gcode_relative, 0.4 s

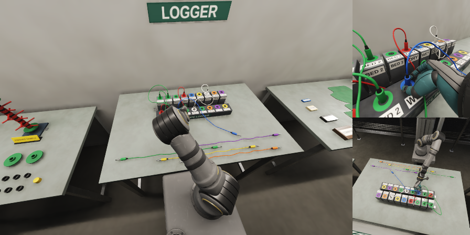R 597 39 915, 59 40 -71, 56 -83 0, 10, tips 14 23 104, 13 56 105, 5 36 61. Base. Camera 16 147 1544, 63 -10 -77, -16 -99 0

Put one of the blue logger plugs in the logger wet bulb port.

G91 G1 X-2.2 Y-1.3 Z2.0 A0.0 B0.0 C0.0 S14.2
M100 (thumb) -0.3 1.1 -0.3
M100 (middle) 0.0 0.1 3.1
